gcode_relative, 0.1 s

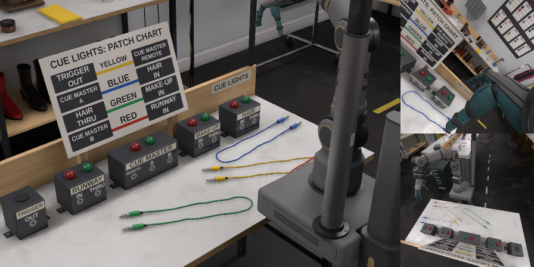R 454 -104 441, 0 0 -100, 100 0 0, 81, tips 13 -10 103, 18 89 104, 3 90 105. Base. Camera -795 1151 1120, 67 -53 -51, -62 -78 0

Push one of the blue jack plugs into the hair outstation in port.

M100 (base) 21.0 0.6 0.5
